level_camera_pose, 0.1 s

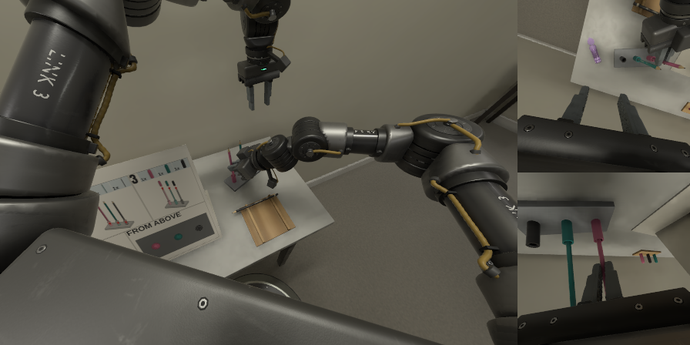R -88 448 381, -69 64 34, -44 0 -90, 7. L 2 295 515, 1 100 -1, -86 0 -52, 46. Base. Head 14 52. Camera 549, 0 78 62, 100 0 0
R478612345431564534456500410007 L501574379501600499414500448046 B500500500 E500500

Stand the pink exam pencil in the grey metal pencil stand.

R478612345431564534456500410000
